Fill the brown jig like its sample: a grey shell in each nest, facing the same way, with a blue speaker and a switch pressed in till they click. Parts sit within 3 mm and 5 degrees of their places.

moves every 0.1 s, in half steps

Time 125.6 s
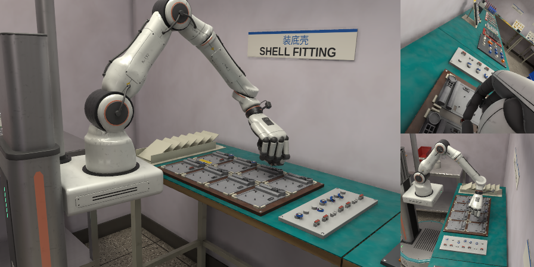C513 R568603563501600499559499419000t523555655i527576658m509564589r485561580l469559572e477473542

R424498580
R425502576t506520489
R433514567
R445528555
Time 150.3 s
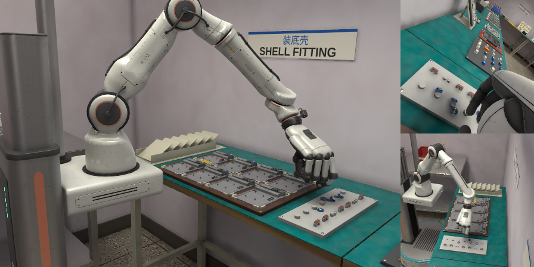C513 R590603516499600500562501422010t525544654i525589656m509562606r486557594l470555584e488475521

R582498433499502496500
R576506441499502496500
R563514451
R539524468497502497500
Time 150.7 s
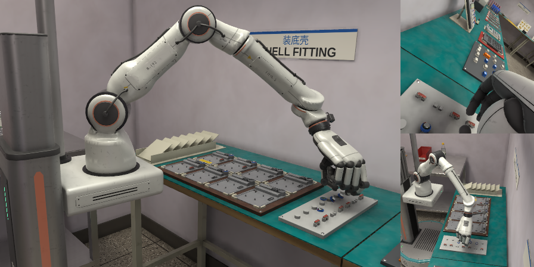C513 R609605501498600501561502421010t525544654i525589656m509562606r486557594l470555584e499484516

R517528486
R503520497
hold
R498498501
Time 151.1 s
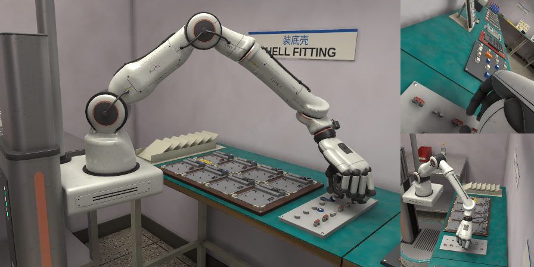C513 R611609499499600500560500420010t525544654i525589656m509562606r486557594l470555584e502487516

hold
hold
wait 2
R497496503
hold
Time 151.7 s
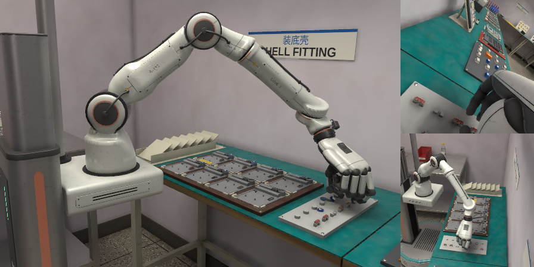C513 R611609499500600500560500420010t525544654i525589656m509562606r486557594l470555584e501487516

hold
hold
R504506502t500505500i500495500
R511514504
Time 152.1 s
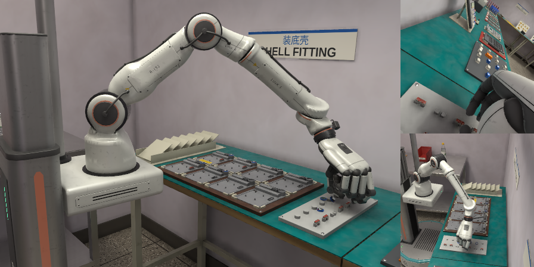C513 R612610500500600500560500420007t525546654i525587657m509562606r486557594l470555584e502487516

R510516502i500495500
R504510502502502499500t500503500i501495500
R500504500i501495500
Rt500502500i501495500
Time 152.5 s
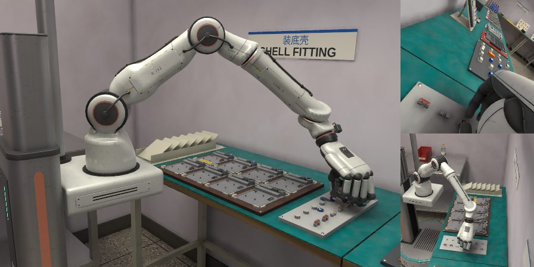C513 R613612500500600500560500420000t525550655i526581657m509562606r486557594l470555584e504490516

Rt499503500i500495500
Rt500504500i500495500
Rt500504500i500495500
Rt500504500
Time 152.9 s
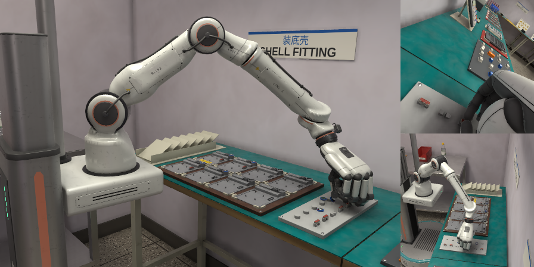C513 R613612500500600500560500420000t524554655i526576657m509561605r486557594l470555584e504490516

Rt500504500
Rt501503498i501496497m500500499r500500499
Rt502510494i503489493m500500496r500500496l500501497
Rt503516490i504482488m500499495l501500496
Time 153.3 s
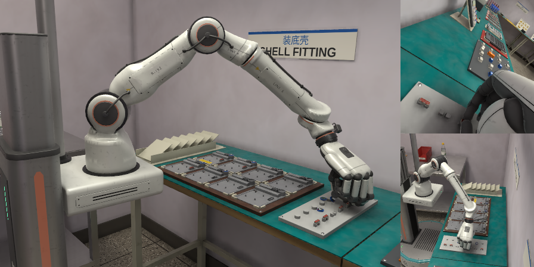C513 R613612500500600500560500420000t525554655i528576657m509562603r486557592l470556583e504490516

R498496501t502518489i503482488m500500495r500500496l501501496
R498482501t502519489i503481488m500500495r500500496l501501496
R494468502m500500495r500500496
R476456512m500500496r500501496l500501497
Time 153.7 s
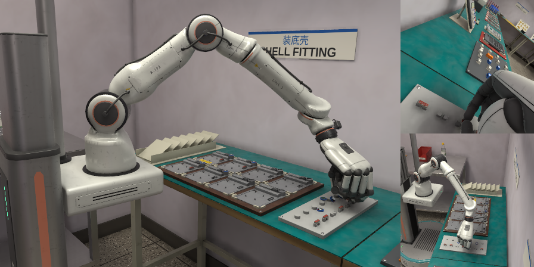C513 R613609500500600500560500420000t524554655i526576657m509561597r486557587l470557578e503488516

R456452525m500500496r499501496l500501497
R432466540500498500500m500500496r499501496l500501497
R412488551m500500496r499501496l500501497
R400500558
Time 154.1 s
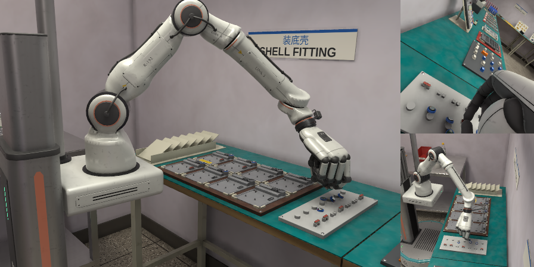C513 R597603510501600500560500420000t524554655i526576657m509561592r486558582l469558574e492478519

R400500558m500501497r500502497l500501497
R399500559
R400498558m500502498r500502498
R402500557
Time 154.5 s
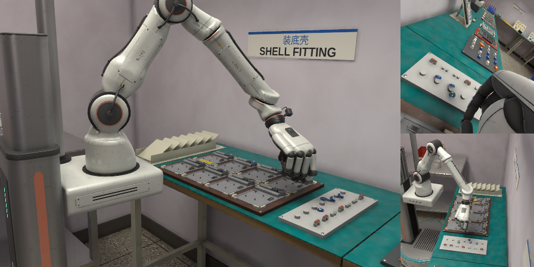C513 R576603522502600500560499420000t524554655i526576657m509563589r486560579l469559572e480469523

R397500558
R402500557501498504500
R402500557
R400502558
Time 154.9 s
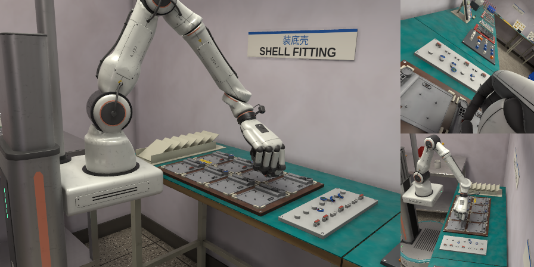C513 R554603534501600500561499421000t524554655i526576657m509564589r486560579l469559572e468463526

R400500558
R402500557
R400500558503498503500
R400502558
